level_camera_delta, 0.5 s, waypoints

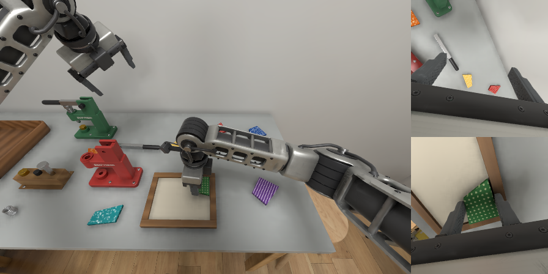R -27 449 250, 0 100 1, 14 -1 99, 53. L -256 194 435, -3 86 51, 65 -37 66, 110. Base. Head 3 45. Camera 483, 0 70 71, 100 0 0

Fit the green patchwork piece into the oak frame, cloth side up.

R502503502500500500515 L499499500 B500500500
